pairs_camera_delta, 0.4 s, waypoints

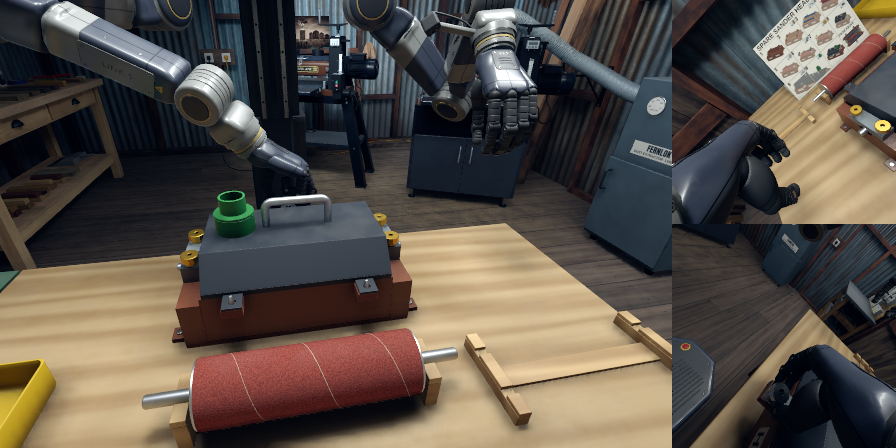R -91 -33 661, 0 88 48, 93 -17 32, 22, tips 16 29 124, 24 66 125, 6 66 125, -10 41 57, -22 41 51. L 241 -134 575, 0 88 48, -5 -48 88, 37, tips 14 -21 124, 21 -73 125, 4 -73 125, -12 -74 122, -28 -76 109. Base. Camera 397, 0 -88 -48

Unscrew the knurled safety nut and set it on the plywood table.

R: position x=+0 y=+2 z=+1 rotation rx=+0.2 ry=-33.0 rz=-17.9 grip=-15 thumb thumb_x=+0 thumb_y=+16 thumb_z=-5 index index_x=-1 index_y=-8 index_z=-2 middle middle_x=+0 middle_y=-6 middle_z=-2 ring ring_x=-1 ring_y=+1 ring_z=-1 little little_x=+0 little_y=+1 little_z=-1 | L: position x=+0 y=+0 z=-1 thumb thumb_x=+0 thumb_y=+0 thumb_z=+0 index index_x=+0 index_y=+0 index_z=+0 middle middle_x=+0 middle_y=+0 middle_z=+0 ring ring_x=+0 ring_y=+0 ring_z=+0 little little_x=+0 little_y=+0 little_z=+0
